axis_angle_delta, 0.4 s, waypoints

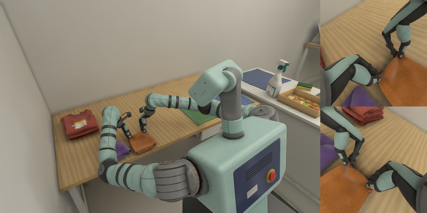R 601 86 814, -45 29 -85, 89 12 -43, 0, tips 14 31 105, 18 42 106, 5 43 104. L 607 172 814, -49 -22 -85, -86 27 43, 0, tips 13 -30 105, 18 -42 105, 2 -42 103. Base. Camera -162 439 1523, 71 -44 -55, -55 -83 -4

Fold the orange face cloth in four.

right position: 2.3 -0.2 -0.1; rotation: -0.05 -0.93 -0.36 0.3; thumb: 0.3 3.6 -2.0; index: -0.4 -2.5 -1.4; middle: -0.1 -0.9 -0.5
left position: 2.4 -0.2 -0.1; rotation: 0.32 -0.92 0.22 0.4; thumb: 0.5 -3.6 -2.0; index: -0.4 2.3 -1.3; middle: 0.2 0.7 -0.5
base: 0.0 0.0 0.0
